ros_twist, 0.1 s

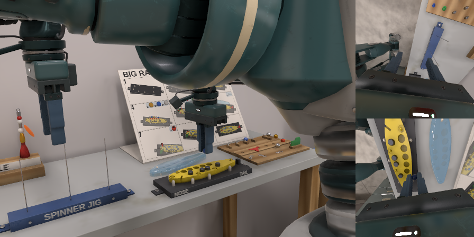R 416 -73 69, 0 0 -100, 99 14 0, 13. L 323 316 201, 0 0 -100, 100 0 0, 63. Base. Camera -233 405 341, 83 -50 -23, -52 -85 -3

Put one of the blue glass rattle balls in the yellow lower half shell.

right_twist: {linear: {x: -0.053, y: 0.170, z: -0.026}, angular: {x: 0.03, y: -0.02, z: 0.11}}
right_gripper: {position: 0.010}
left_twist: {linear: {x: 0.000, y: 0.000, z: 0.000}, angular: {x: 0.00, y: 0.00, z: 0.00}}
left_gripper: {position: 0.063}
cmd_vel: {linear: {x: 0.000, y: 0.000}, angular: {z: 0.00}}
